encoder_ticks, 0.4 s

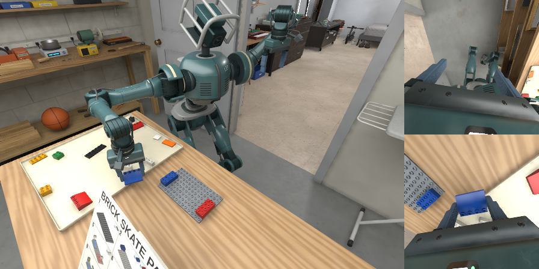R joints 93 91 -85 98 -89 98 17, 360 -521 73, -1 0 -100, -17 -98 0, 63. L joints -18 135 62 111 -37 100 -122, 296 192 321, 0 0 -100, 0 -100 0, 110. Torso joints 267. Base. Camera 913 -559 626, -68 41 -60, 52 85 0
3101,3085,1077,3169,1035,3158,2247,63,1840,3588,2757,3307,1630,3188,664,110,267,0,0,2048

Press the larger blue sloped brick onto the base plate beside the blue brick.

3148,2938,1012,3181,1053,3134,2231,53,1838,3588,2759,3307,1630,3189,665,110,266,0,0,2048
